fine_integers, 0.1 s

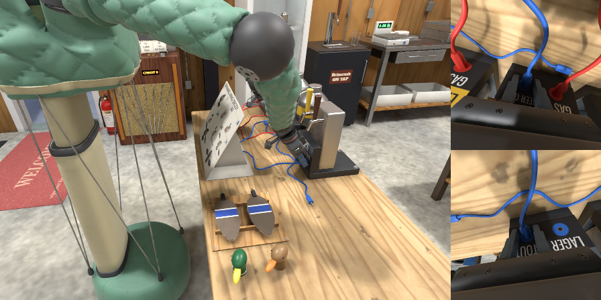R 766 -233 65, 50 0 -87, -2 100 -1, 30. L 761 168 68, 41 -9 -91, -2 99 -10, 30. Base. Camera 362 -1094 664, 10 85 -51, 99 -13 -2
76612,-23258,6536,-266,26214,-2,3023,76107,16829,6808,-530,27148,-1350,3023,0,0,0

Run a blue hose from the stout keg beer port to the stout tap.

76382,-23244,6649,-286,26070,19,3023,76007,16857,6840,-530,26985,-1333,3032,0,0,0
